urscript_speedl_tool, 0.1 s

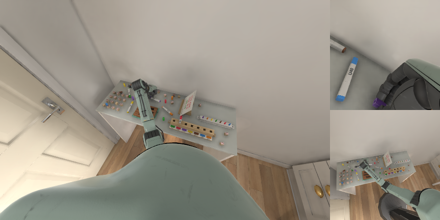R -124 710 632, 0 100 -1, 47 1 88, 9, tips 19 41 149, 31 68 150, 9 69 150, -13 50 70. Base. Head 13 55. Camera 747, 0 82 57, 100 0 0

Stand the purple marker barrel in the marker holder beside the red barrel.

speedl(in_tool([-0.054, -0.010, -0.234, 0.00, 0.00, 0.00]), a=5)
rq_move(255)
set_thumb([0.000, 0.000, 0.000])
set_index([0.001, 0.011, 0.000])
set_middle([0.000, 0.000, 0.000])
set_ring([0.000, 0.000, 0.000])
set_base([0.000, 0.000, 0.00])
set_head([0.00, 0.00])
